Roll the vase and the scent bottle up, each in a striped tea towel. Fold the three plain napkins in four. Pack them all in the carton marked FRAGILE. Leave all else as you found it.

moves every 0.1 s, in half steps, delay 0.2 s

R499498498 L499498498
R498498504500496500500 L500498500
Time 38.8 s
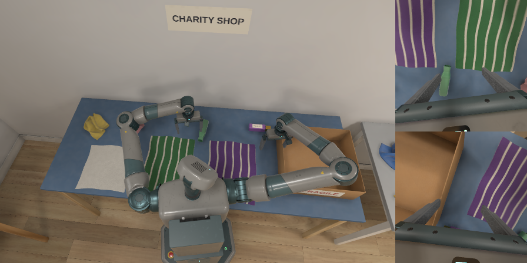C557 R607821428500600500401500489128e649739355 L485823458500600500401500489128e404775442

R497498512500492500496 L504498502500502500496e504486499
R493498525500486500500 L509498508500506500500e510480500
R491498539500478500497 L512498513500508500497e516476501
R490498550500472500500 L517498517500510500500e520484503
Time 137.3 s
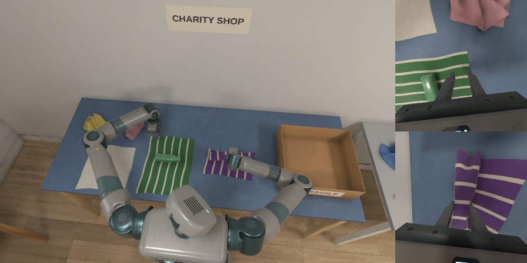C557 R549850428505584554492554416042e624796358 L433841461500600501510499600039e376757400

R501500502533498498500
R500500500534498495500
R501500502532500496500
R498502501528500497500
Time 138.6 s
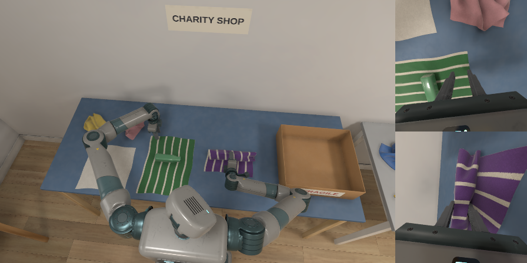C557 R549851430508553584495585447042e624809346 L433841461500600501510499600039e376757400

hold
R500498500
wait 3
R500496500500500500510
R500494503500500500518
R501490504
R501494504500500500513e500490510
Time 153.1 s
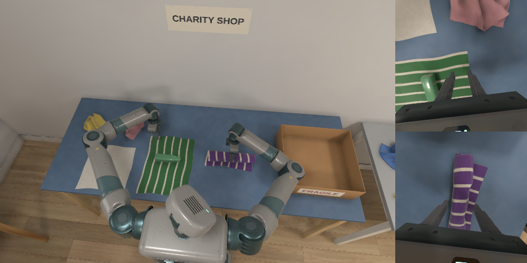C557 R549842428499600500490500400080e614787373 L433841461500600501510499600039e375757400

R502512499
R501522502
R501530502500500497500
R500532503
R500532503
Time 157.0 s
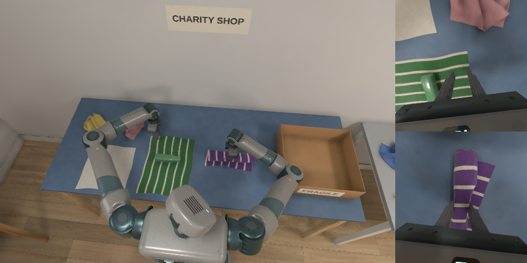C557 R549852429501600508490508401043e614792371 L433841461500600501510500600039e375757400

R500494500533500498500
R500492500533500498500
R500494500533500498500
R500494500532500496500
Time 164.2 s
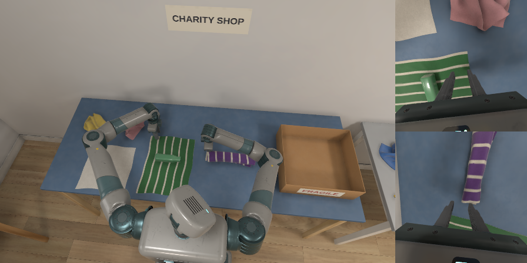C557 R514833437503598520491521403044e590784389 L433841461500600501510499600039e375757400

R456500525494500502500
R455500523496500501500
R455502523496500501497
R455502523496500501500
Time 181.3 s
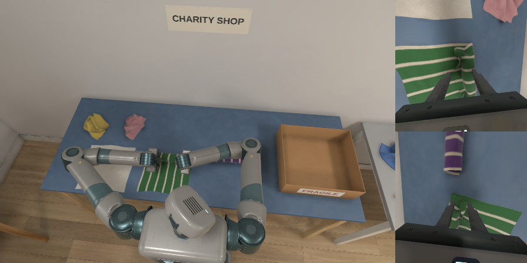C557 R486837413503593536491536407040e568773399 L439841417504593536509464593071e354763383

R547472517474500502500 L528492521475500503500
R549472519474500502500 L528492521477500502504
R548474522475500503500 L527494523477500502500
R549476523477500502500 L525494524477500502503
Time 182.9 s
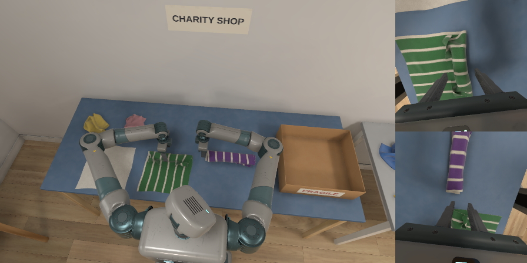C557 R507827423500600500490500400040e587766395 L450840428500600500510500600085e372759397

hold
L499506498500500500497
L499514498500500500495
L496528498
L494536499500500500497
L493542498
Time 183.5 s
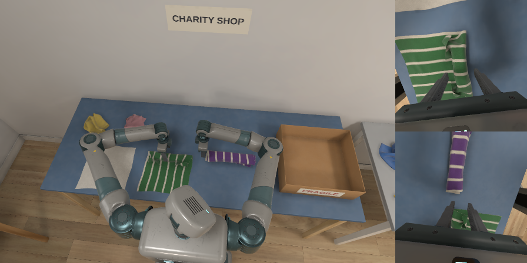C557 R507827422500600500490500400040e587766395 L450841428500600500510500600080e372760397

L493542498
L495536496
L496526498
L499512498500502500500
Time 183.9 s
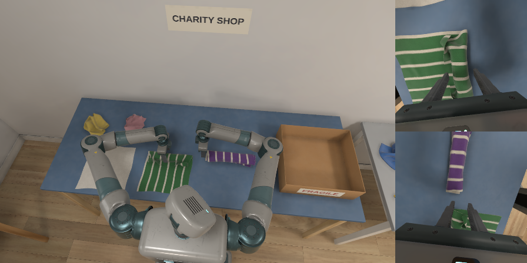C557 R507827422500600500490500400040e587766395 L449849428500600500509500600077e371765397

Le505496504
hold
L502498499
hold
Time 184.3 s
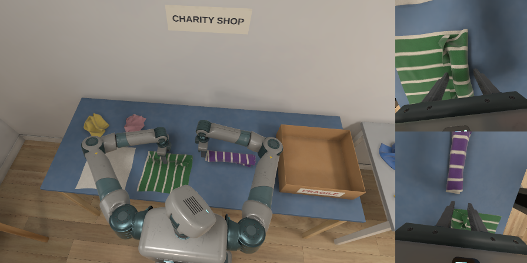C557 R507827422500600500490500400040e587766395 L448852428500600500510500599077e372765397

L502498499500498500495
hold
hold
L500498497500500500495
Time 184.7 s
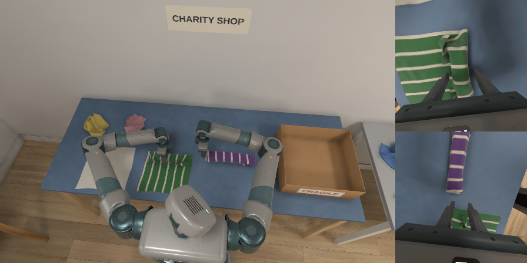C557 R507827422500600500490500400040e587766395 L448852428500600500510500600072e372765397

hold
L500498497500500500495
hold
L502498499501500502495
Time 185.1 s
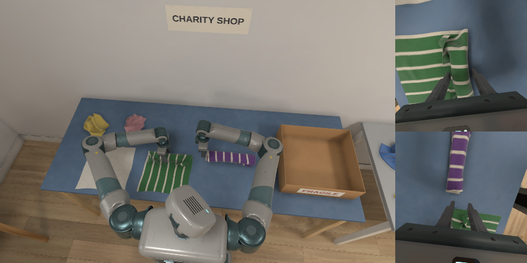C557 R507827422500600500490500400040e587766395 L448852428500600500510500600062e372765397

hold
L503498498500500500495
hold
L500498497500500500495
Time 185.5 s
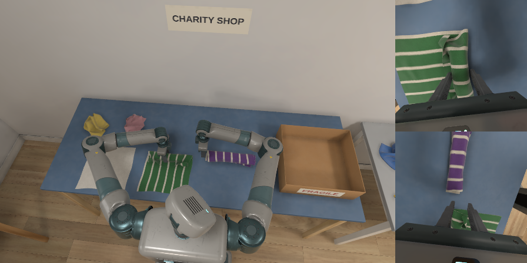C557 R507827422500600500490500400040e587766395 L448852428500600500510500600052e372765397

hold
L500498497500500500495
hold
hold
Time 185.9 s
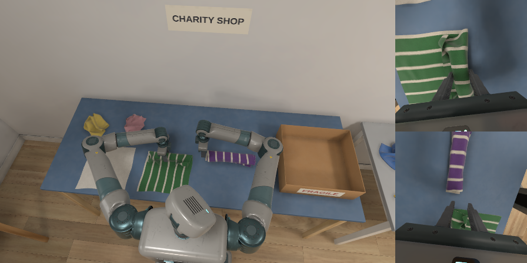C557 R507827422500600500490500400040e587766395 L448852428500600500510500600047e372765397

hold
hold
hold
L500496500506500501500
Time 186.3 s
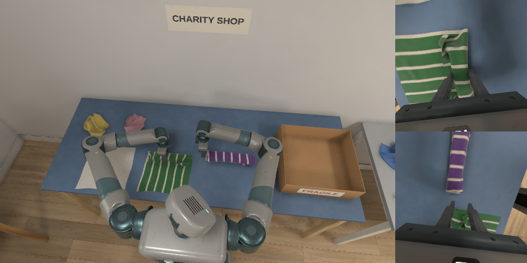C557 R507827422500600500490500400040e587766395 L448852428500600500510500600047e372765397

L501494502512500499500
L501492504519502499500
L502490503524502499500
L502490506530500497500
L502490506533500498500
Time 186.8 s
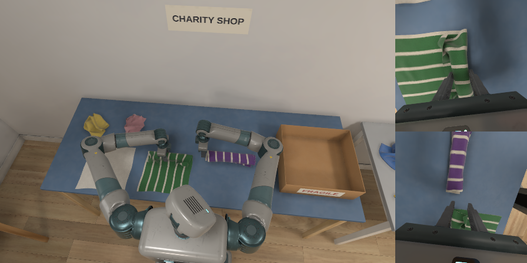C557 R507827423500600500490500400040e587766395 L448852429501600508510492599047e370765395

L502490506535500497500
L505492506535500497500
L503492508535500497500
L502492509534500495500
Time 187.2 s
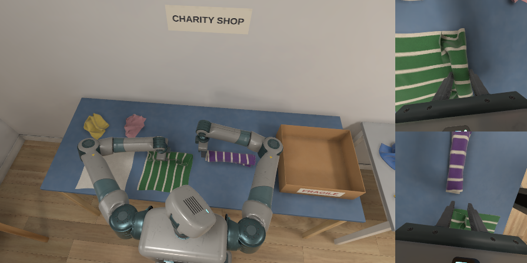C557 R507827422500600500490500400040e587766395 L448850431502596528510471595047e366767392

L502494506535500497500
L503494508535500497500
L503496508535500497500
L503496508533500498500
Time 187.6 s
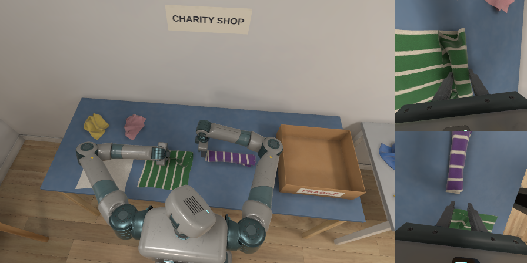C557 R507827422500600500490500400040e587766395 L449850432504587549509451587047e364772390

L502498506533500498500e500534490
L502498506535500497500
L503498508535500497500
L502500506535500497500
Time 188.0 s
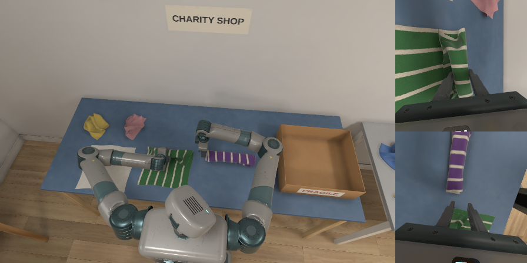C557 R507827422500600500490500400040e587766395 L449850434505577564508436576047e363777388

L502500506533500498500
L502500506530502497500
L504500505525502497500
L502498503519500499500
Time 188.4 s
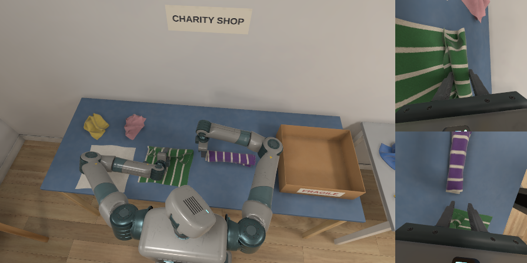C557 R507827422500600500490500400040e587766395 L449850436507559580506419559047e363787384

L502498499512500499500
hold
L502498499
hold
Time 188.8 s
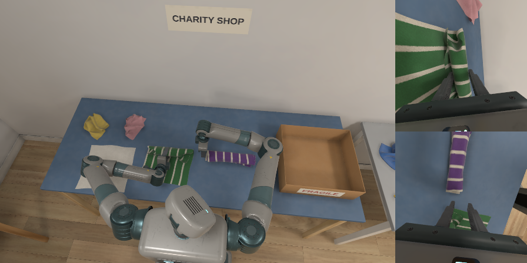C557 R507827422500600500490500400040e587766395 L449850436508550586505413550047e363790382

hold
L500496500500500500510
L501494502500500500518
L501496502
L501498502498500501513
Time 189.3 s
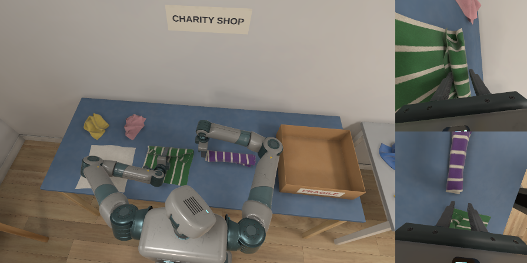C557 R507827422500600501490501400040e587766395 L449848437508549587505413549064e363789383

L501492504
L501498502
L501498494e502492506
L498496484
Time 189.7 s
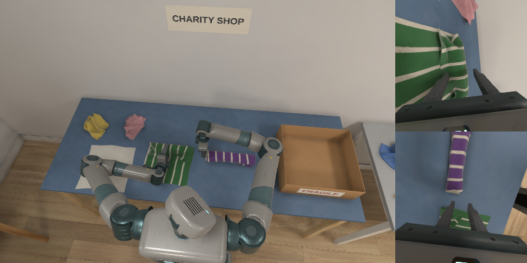C557 R507827422500600500490500400040e587766395 L449847438508549587506413549077e363789383

L497496470
L498494457
L496492448
L496492444497500500500
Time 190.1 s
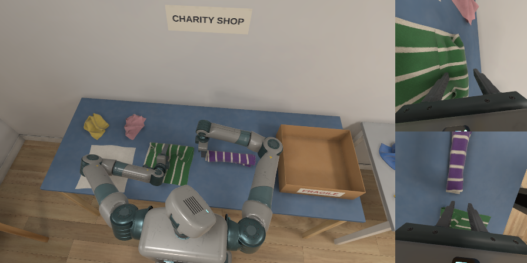C557 R507827423500600500490500400040e587766395 L449847435508550586506413550077e363789383

L497494460488500501500
L501494477478500501500
L501494492470498503500e501456522
L501492494465500503500
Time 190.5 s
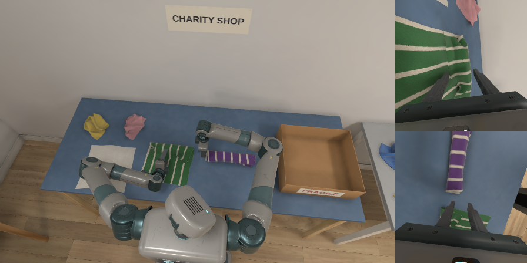C557 R507827422500600500490500400040e587766395 L448846427508552585506415552077e361790381

L502490496464500505500
L501490494464500505503
L502490496465500503500
L502492496464500502500
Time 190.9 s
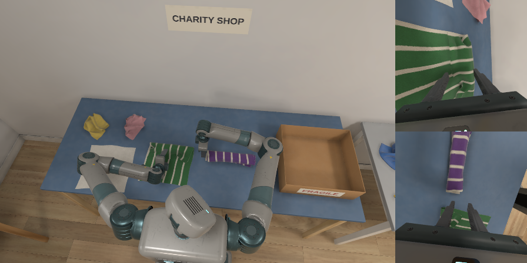C557 R507827423500600500490500400040e587766395 L448845426507570571507429570077e361779385

L502492496462500503500
L502492499462500503500
L503494500464500505500e514454522
L504494505465500503500
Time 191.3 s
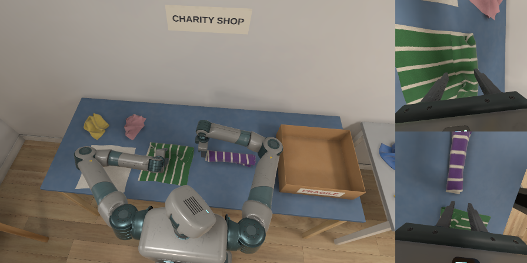C557 R507827422500600500490500400040e587766395 L448844426505585553508447584080e361771388

L503494508464500505500
L502494513464500505500
L503494518464500505500
L504494519465500503500
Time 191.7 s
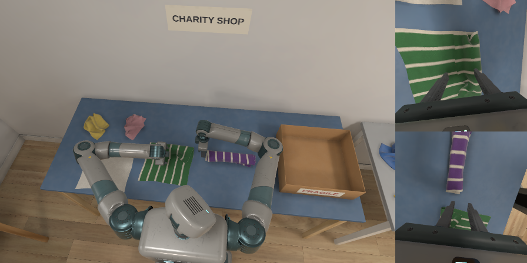C557 R507827422500600500490500400040e587766395 L448843427503594535509465593080e363765391

L505492521467500502500
L504494519470498503500
L503494515475500503500
L501496512482500503500
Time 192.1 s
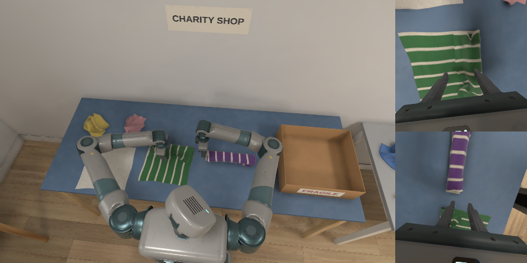C557 R507827423500600500490500400040e587766395 L449842431501599511510489599080e370761396

L502496506490500500500
hold
hold
hold
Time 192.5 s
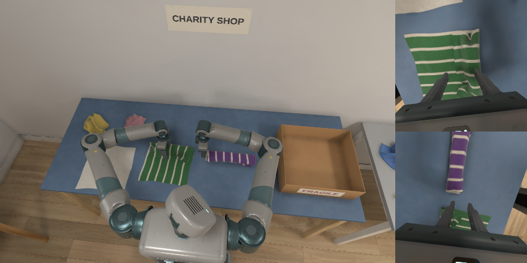C557 R507827423500600500490500400040e587766395 L449842433500600500510500600080e373761398

L502498509
L500498520
L499500536
L498502544501500502497
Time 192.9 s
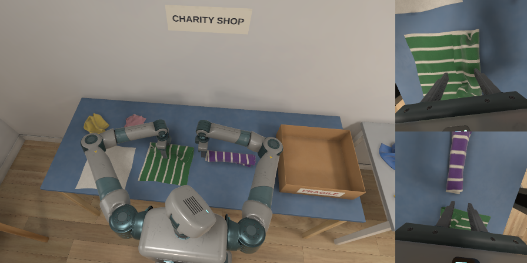C557 R507827422500600501490500400040e587766395 L449842434500600500510500600080e373761398

L499502543501500502497e522496513
L500504537
L499508523
L502518509
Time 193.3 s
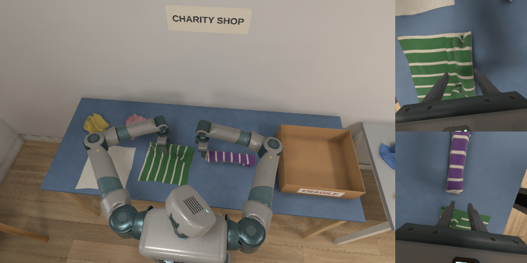C557 R507827423500600500490500400040e587766395 L449843442500600500510500600077e376761400

L501530502
L502538499
L500536497
L500530497
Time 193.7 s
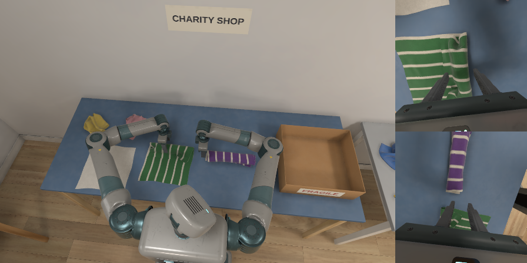C557 R507827422500600500490500400040e587766395 L449846444500600500510500600077e377762400

L502516499
hold
L500500497
hold
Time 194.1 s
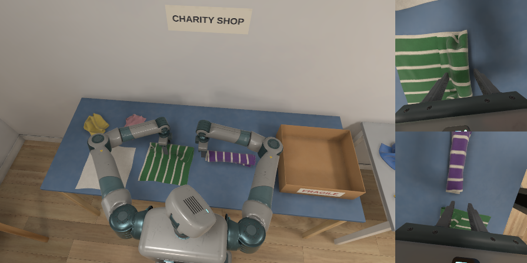C557 R507827422500600500490500400040e587766395 L449852444500600500510500600077e378766400

hold
L500498497500500500495
hold
L500498497500500500495
hold
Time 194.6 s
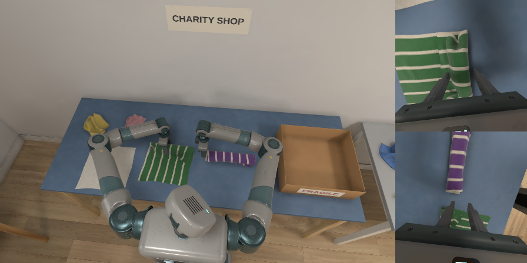C557 R507827422500600500490500400040e587766395 L448852444500600500510500600072e378766400

L502498499500500500495
hold
L502498499500500500495
hold
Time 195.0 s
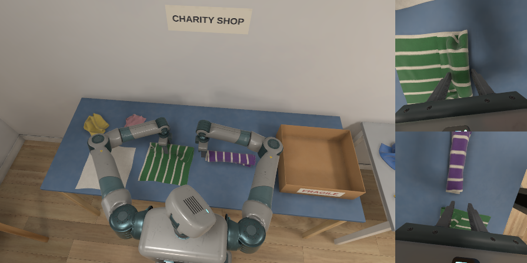C557 R507827422500600500490500400040e587766395 L448852444500600500510500600062e378766400

L500496497501500502495
hold
L500496497500500500495
hold
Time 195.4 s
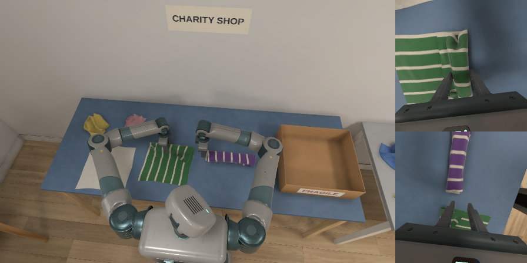C557 R507827422500600500490500400040e587766395 L448852444499600500510500600052e378766400

L502498499500500500495
hold
hold
hold
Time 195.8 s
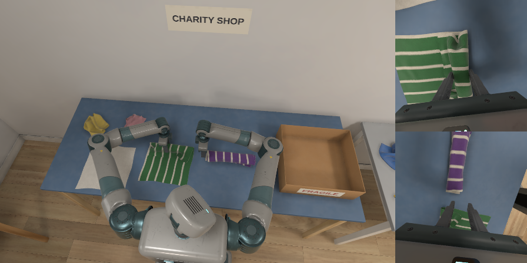C557 R507827422500600500490500400040e587766395 L448852444500600500510500600047e378766400

L500498497506500498500
L500496497512500499500
L500494497519500499500
L502492496525500497500
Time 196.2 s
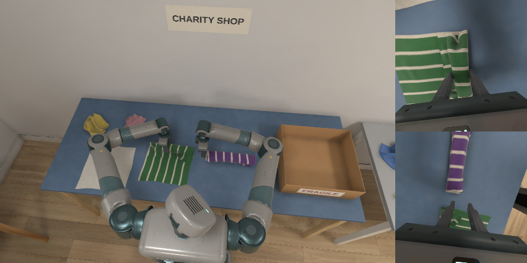C557 R507827423500600500490500400040e587766395 L448852444500600503510497600047e377766400

L502492496529500496500
L501492494532500496500
L502492496535500497500
L502490496535500497500
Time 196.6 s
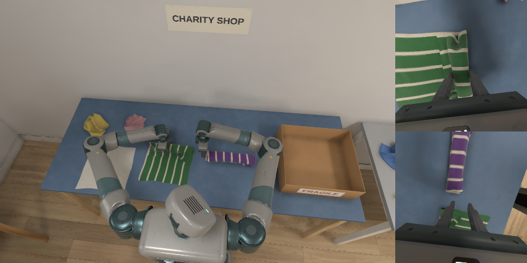C557 R507827422500600500490500400040e587766395 L448851444502598520509480597047e371766396

L502490496535502497500e477510482
L502492496534502495500
L502494496534500495500
L501494494534500495500
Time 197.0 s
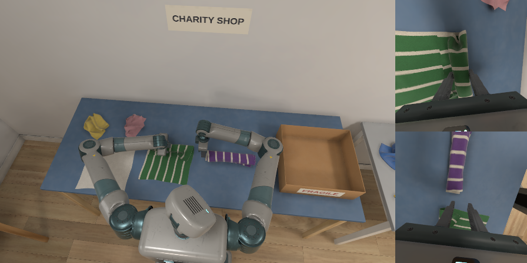C557 R507827422500600500490500400040e587766395 L448850444504591541509458590047e367768392

L501494494535500497500
L502496496535500497500
L502498496535500497500
L500498497535500497500
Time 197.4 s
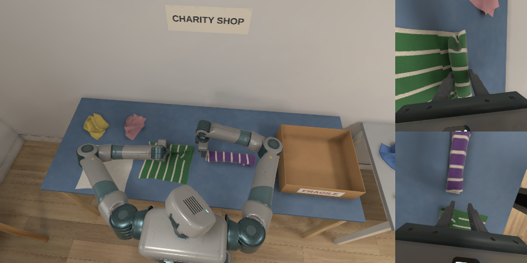C557 R507827422500600500490500400040e587766395 L448850443506580560508440579047e363775389

L500498497535500497500
L502498496535500497500e500544483
L502500496533500498500
L504500495530500497500
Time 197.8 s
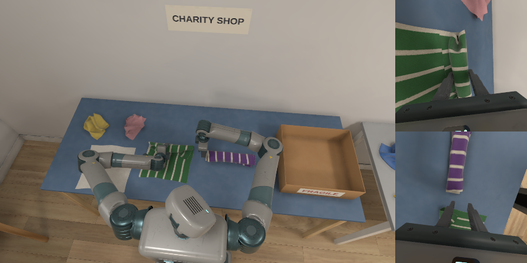C557 R507827422500600500490500400040e587766395 L448850443507567574506426567047e362781386

L502500496525500497500
L502500496519500499500
hold
hold
